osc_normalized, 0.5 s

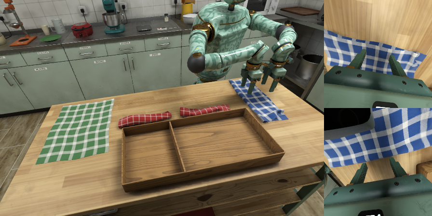R 452 -219 72, 0 1 -100, 86 -51 -1, 65. L 512 -116 71, -1 0 -100, 86 -51 -1, 67. Base. Camera 837 -1034 606, -65 43 -63, 59 81 -6

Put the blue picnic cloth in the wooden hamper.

[0.005, 0.003, -0.077, -0.013, 0.001, 0.014, -0.18, 0.003, -0.002, -0.079, -0.014, 0.000, 0.001, -0.21, 0.000, 0.000, 0.000]
